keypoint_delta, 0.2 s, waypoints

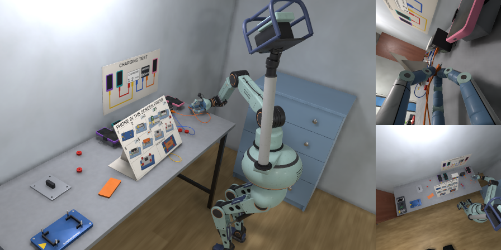R 140 1024 1932, -86 10 -51, 11 99 -1, 2, tips 0 -14 147, 5 3 145, -6 3 145. Base. Camera 1072, 6 51 86, 99 -11 0

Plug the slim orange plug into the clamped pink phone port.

R489505512502480493504515493t500528481i480484482m522483480 B500500500
